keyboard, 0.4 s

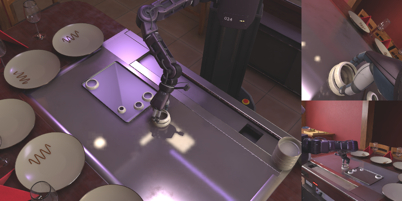R 44 1196 926, 0 100 0, -56 0 -83, 64, tips 13 1 104, 20 78 105, 5 77 105, -8 35 48, -18 35 44. Base. Camera 1233, 0 77 64, 100 0 0

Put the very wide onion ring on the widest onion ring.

> d1 f6 w1 x15
